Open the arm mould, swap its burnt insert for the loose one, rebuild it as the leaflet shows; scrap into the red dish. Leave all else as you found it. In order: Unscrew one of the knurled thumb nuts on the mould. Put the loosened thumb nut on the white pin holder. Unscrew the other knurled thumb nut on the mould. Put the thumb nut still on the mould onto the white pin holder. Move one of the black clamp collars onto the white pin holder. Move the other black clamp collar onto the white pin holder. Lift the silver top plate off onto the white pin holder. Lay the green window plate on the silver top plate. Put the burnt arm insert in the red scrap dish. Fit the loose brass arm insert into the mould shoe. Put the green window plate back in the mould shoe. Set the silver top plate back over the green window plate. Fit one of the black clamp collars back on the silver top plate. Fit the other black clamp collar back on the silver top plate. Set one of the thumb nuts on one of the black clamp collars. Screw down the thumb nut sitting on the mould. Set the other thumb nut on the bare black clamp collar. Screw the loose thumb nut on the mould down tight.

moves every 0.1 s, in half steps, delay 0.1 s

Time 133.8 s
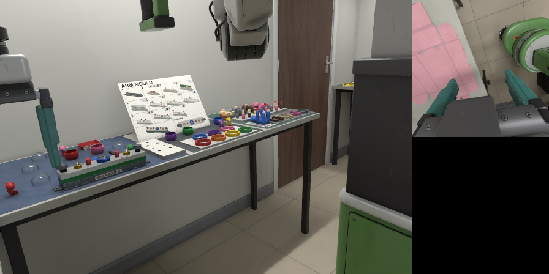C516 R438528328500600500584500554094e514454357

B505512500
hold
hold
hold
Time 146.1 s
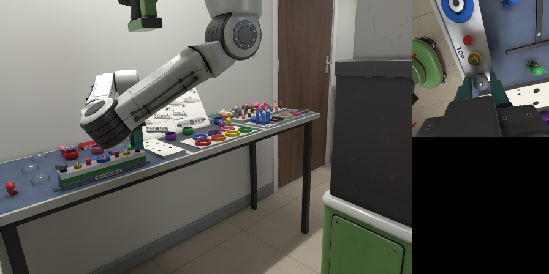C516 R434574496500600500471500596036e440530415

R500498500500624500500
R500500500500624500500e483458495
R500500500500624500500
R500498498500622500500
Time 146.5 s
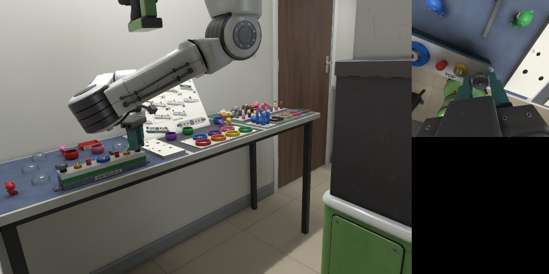C516 R434574496500600500548500588036e436521414

R502498500500622500500e486460498
R500500500500624500500
R500500500500624500500
R500498500500622500500
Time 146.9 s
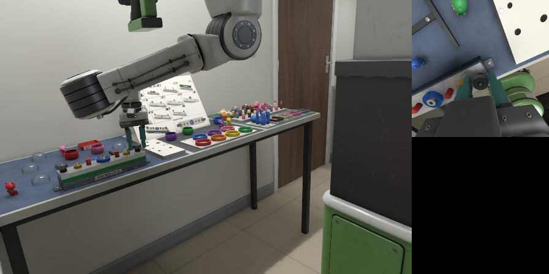C516 R434574496500600500598500518036e433514413

R500498500500620500500
R500500500500620500500
R502500500500622500500
R500498500500622500500
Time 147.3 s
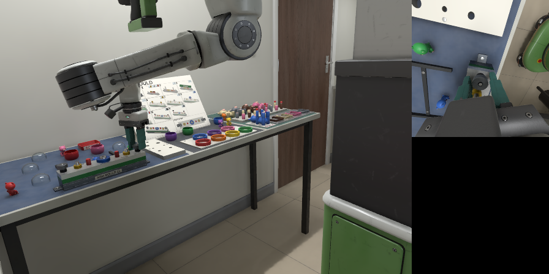C516 R434574496500600500576500435036e432509414

R500500500500624500500
R500500500500624500500e493472503
R500500500500624500500
R500498500500622500500e500500500
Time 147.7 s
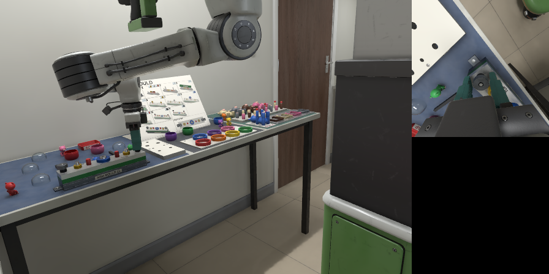C516 R434574496500600500497500400036e431503415

R502498500502618500500
R502498500502618500500
R500500498500618500464
R500500500500588500500e500502500
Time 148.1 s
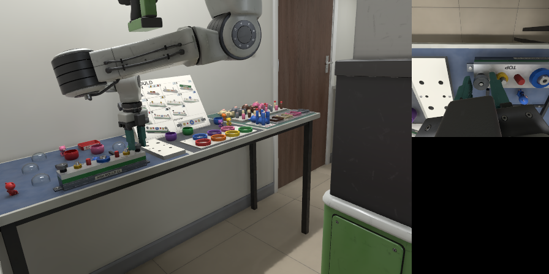C516 R434574496500600500417500444036e430502414

R500500500500542500500
hold
R500498500
hold
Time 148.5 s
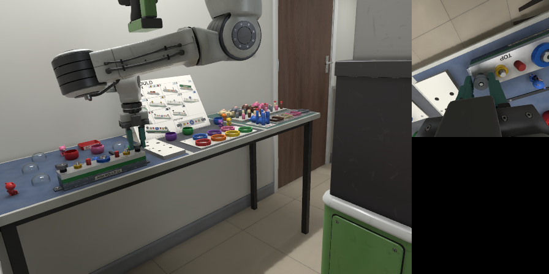C516 R434574496500600500412500453029e431503414

hold
R502498500500468500500
R502498500500420500500
R502498500500386500500
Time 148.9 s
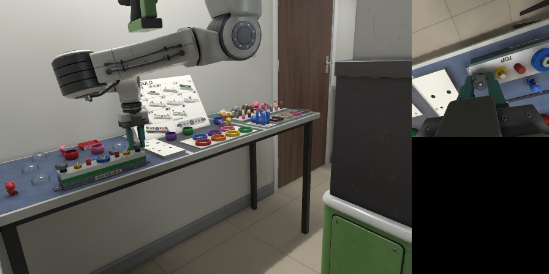C516 R434574496500600500427500432029e431505414

R502498500500376500500
R502498500500376500500
R502498500500374500500e509528497
R502498500500374500500
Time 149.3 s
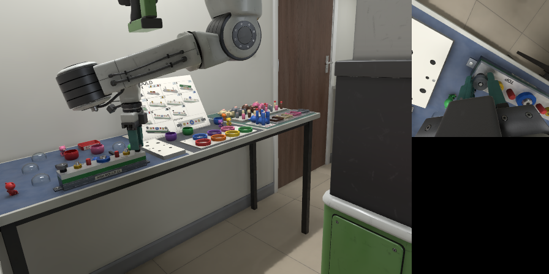C516 R434574496500600500507500400029e433512414

R502498500500374500500
R502498500500376500500e510534500
R502498500500376500500
R502498500500374500500
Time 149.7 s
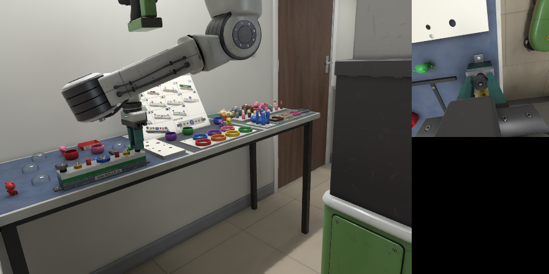C516 R434574496500600500582500443029e435519414

R502498500500374500500e514538500
R502498500502374500500
R502498500502376500500
R502498500500376500500e519544507
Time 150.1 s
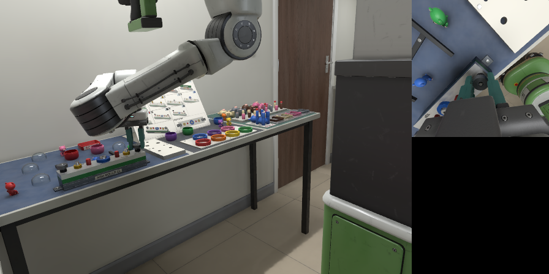C516 R434574496500600500596500529029e438527414

R502498500500374500500
R502498500500374500500
R502498500500376500500e522544512
R502498500500376500500
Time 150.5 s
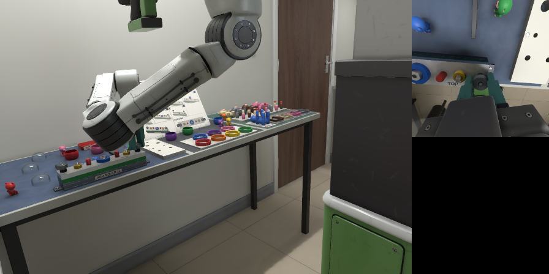C516 R433574496500600500537500593029e443537417

R502498500500374500500
R502498500500374500500e528546517
R502498500500374500500e514524511
R502498500502376500500e506508503
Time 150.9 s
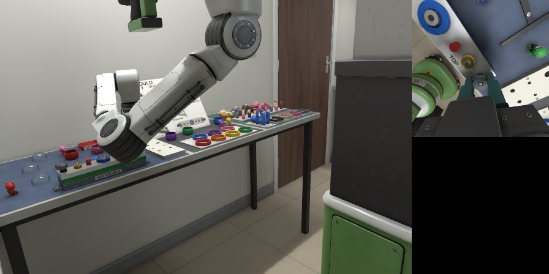C516 R433574496500600499440500580029e448545420

R502498500502376500510e502502500
R502498500500408500507e500500500
R502498500500456500500
hold
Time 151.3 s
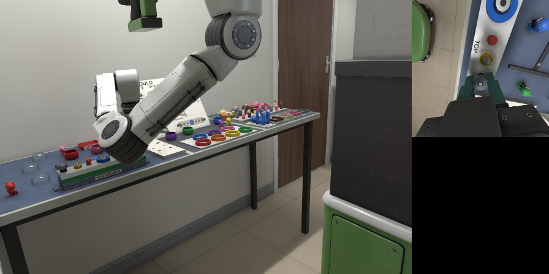C516 R434574496500600499408500539036e448545420

R502500500502498500500
hold
hold
R500498500500510500500e490486496
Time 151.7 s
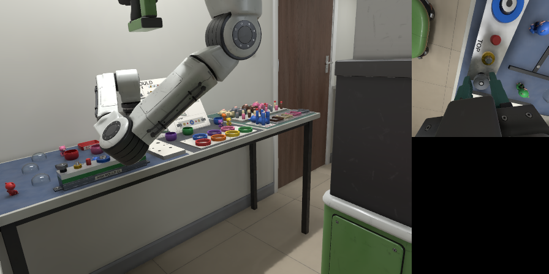C516 R434574496500600500408500539036e448545420

R500498502500548500500e462436475
R498498500500590500500e450412469
R498500498500614500500
R500500498500622500500e474448486
